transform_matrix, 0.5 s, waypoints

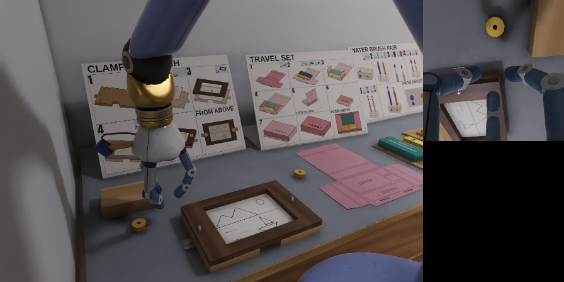R 478 171 75, -1 -3 -100, 72 -69 2, 33, tips 0 -26 145, 21 12 144, -21 12 144. Base. Camera 61 313 396, 78 -46 -43, -50 -86 1
matrix: 0.691 0.723 -0.012 0.478 0.722 -0.691 -0.034 0.171 -0.033 0.015 -0.999 0.075; gripper: 0.033; thumb: 0.000 -0.026 0.145; index: 0.021 0.012 0.144; middle: -0.021 0.012 0.144
base: 0.000 0.000 0.000

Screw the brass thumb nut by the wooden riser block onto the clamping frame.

matrix: 0.255 0.967 0.010 0.488 0.967 -0.255 -0.002 0.215 0.000 0.010 -1.000 0.065; gripper: 0.044; thumb: 0.000 -0.030 0.146; index: 0.026 0.015 0.146; middle: -0.026 0.015 0.146
